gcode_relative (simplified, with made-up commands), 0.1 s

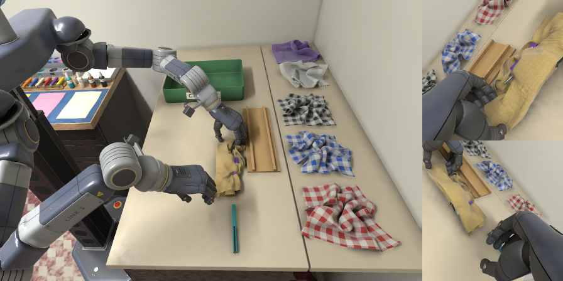R 511 -263 87, 8 4 -100, 91 42 8, 24, tips 15 27 125, 21 66 126, 4 66 126, -12 67 122, -28 69 109. L 595 0 15, 0 0 -100, -92 38 0, 41, tips 14 -18 124, 21 -74 126, 4 -74 125, -12 -75 122, -27 -75 109. Base. Camera 602 -637 641, -7 71 -70, 100 4 -7

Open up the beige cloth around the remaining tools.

T1 G91 G1 X0.0 Y0.0 Z0.0 A0.0 B0.0 C0.0 S24.3
T2 G91 G1 X0.0 Y0.0 Z0.0 A0.0 B0.0 C0.0 S31.3
T2 M100 (index) 0.0 1.5 0.0
T2 M100 (ring) 0.0 1.2 0.0
T2 M100 (little) 0.0 1.3 0.0
